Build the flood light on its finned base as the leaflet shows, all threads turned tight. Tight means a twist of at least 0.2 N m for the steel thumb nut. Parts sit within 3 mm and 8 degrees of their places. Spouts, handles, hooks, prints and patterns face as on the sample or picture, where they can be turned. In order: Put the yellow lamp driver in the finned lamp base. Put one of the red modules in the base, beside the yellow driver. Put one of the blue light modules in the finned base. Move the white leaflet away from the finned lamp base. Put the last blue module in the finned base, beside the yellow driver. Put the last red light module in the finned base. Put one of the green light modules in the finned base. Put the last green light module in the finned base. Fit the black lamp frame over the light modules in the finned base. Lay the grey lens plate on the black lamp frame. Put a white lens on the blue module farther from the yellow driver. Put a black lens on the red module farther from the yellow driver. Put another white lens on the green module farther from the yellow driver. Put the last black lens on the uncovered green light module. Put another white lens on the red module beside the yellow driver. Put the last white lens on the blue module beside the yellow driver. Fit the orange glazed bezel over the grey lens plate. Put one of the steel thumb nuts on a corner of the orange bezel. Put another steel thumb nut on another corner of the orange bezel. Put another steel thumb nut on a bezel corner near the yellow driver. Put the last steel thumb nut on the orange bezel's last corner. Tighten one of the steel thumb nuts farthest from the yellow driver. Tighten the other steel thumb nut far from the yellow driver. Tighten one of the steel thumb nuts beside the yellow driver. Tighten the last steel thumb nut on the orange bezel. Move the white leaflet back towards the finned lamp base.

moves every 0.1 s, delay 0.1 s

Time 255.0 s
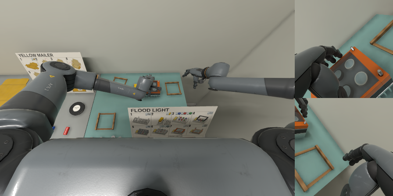C562 R574639358500600501459500591096t517488622i529606623m506607625r487540566e620542271 L505655355505600502483503402096t517525616i530381615m506380617r481380613e420567307 E500562

Rt500517501i499489501m500488500 L500473499e494483503
Rt500512500i499488500m500488500 L500473499e496481504
Rt500511500i499489500m500488500 L500483500
Rt500512500i499488500m500488500 L500494500
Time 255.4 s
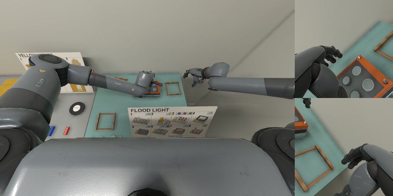C562 R574639358500600501459500591071t517506624i528593625m506594625r487540566e620542271 L505644355505600502483503402096t517525616i530381615m506380617r481380613e417561308 E500562

Rt500512500i499488500m500488500
Rt500508500i499488500m500488500
Rt500503500i499489500m500488500
Rt500502500i500495500m500495500 L500500500
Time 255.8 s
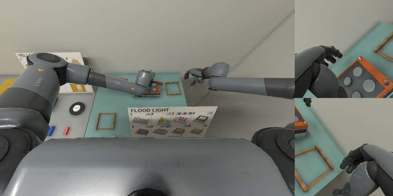C562 R574639358500600501459500591044t517518624i526578625m506579625r487540566e620542271 L505644355505600502483503402096t517525616i530381615m506380617r481380613e417560308 E500562

Rt500502500i500496500m500495500 Lt499500500i500501501r500501500
Rt500503500 Lt500496502i499505504m500503502r502519505
Rt500501500i500498500m500498500 Lt500492504i499509506m500508505r505557496
Rt500503499i500497499m500498499r500500498 Lt500489506i499510507m500511507r506573471
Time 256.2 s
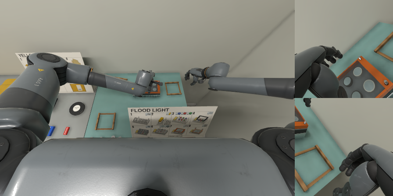C562 R574639358500600501459500591036t517520624i526573625m506572625r487540566e620542271 L505644355505600502483503402096t517524617i530384617m506382618r482391616e417560308 E500562

Rt500503499m500498499r500500497 Li499508505m500510506r504557454
Ri500498500m500498500 Lt500494503
Rr500500497 Lr500506481
Rt500501500r500501498 Lr500501493
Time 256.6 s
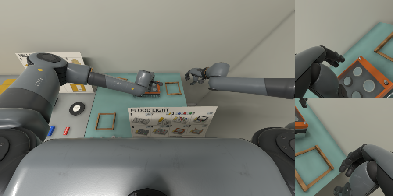C562 R574639358500600501459500591031t517523623i526570624m506570624r487540564e620542271 L505644355505600502483503402096t517514622i529393623m506392624r487459574e417560308 E500562

Rt500498501i500502500m500502500r500500504 L498500499t500496501i500502501m500502500r500500494
L488501496t500491502i499507501m500508500
L475503492t500486502i499512501m500512500
Rr500500501 L459505487500499501500t500487501i499512500m500512500
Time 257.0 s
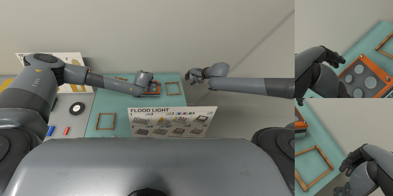C562 R573639358500600501459500591034t517521624i526572624m506572624r487540566e620542271 L502644354505600502483503402093t517508623i529399625m506398625r487459567e415560307 E500562

L448507482500498501500t500492500i499511500m500512500e461492479
L444507481499497500500i499511500m500512500e460489475
L443506481i499512500m500512500e460489470
L443506481499498501500t500498498i499511500m500512500e462488467
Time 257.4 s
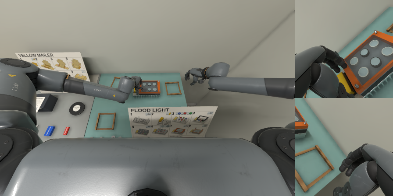C562 R574639358500600501459500591035t517521624i526572624m506572624r487540567e621542271 L480647347504600502486503401066t517496625i527414625m506413625r487459567e400557298 E500562

L444507481499498501500t500492499i499510500m500511500e466489465
L444507481500498501500t500489500i500505500m500505500e469488463
L445507479500498501500t500488500i500503500m500504500e471486460
L447507474499498500500t500498500i500502500e476486460
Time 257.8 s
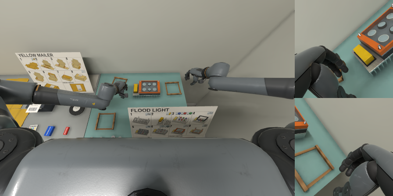C562 R574639358500600500459500591035t517521624i526572624m506572624r487540567e620541271 L455650338503600502489502401048t517489624i526425625m506424625r487459567e384552283 E500562

L451506468499498500500t500490499i499507499m500508498r500500498e480483461
L456505461500498501500t499498500i500501500m500501500r500501500e483484459
L463505456500498501500t500495500i500499500r500500501
L470505450499497500500r500500501
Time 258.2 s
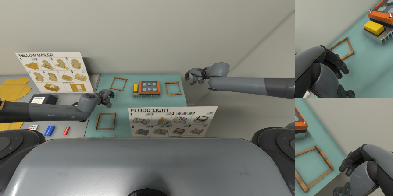C562 R574639358500600501459500591035t517521624i526572624m506572624r487540567e620541271 L434652323502600502492502400037t517482623i526429625m506428624r487460566e375545265 E500562

L475504447t500499500
L479503445500498501500i500499500
L480503444500498501500
L481503444499498501500
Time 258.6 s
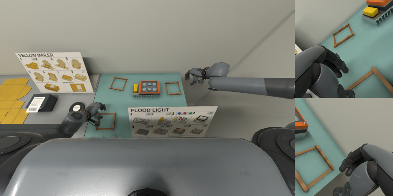C562 R574639358500600501459500591035t517521624i526572624m506572624r487540567e620541271 L423653299501600501495501400038t517481623i526426625m506426625r487460567e371538249 E500562

L481503444499498500500
L481503444500498500500
L482504446
L485503456499499500500
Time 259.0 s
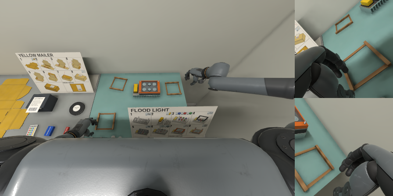C562 R574639358500600501459500591035t517521624i526572624m506572624r487540567e620541271 L415654274500600501499501400038t517481623i526426625m506426625r487460567e372530239 E500562

L489502470
L495501484
hold
hold
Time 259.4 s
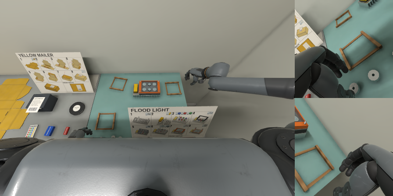C562 R574639358500600501459500591035t517521624i526572624m506572624r487540567e620541271 L411655263500600500499500400038t517481623i526426625m506426625r487460567e373528237 E500562

hold
hold
L498510501500499501500
L497520501
